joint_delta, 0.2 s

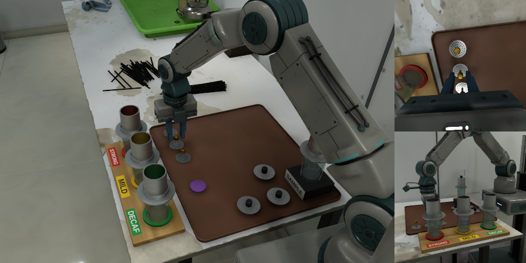R joints -21 48 3 85 -3 47 22, 602 231 44, 0 0 -100, 5 -100 0, 26. Torso joints 449. Camera -229 427 743, 74 -23 -63, -29 -96 2

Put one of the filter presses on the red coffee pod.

hold
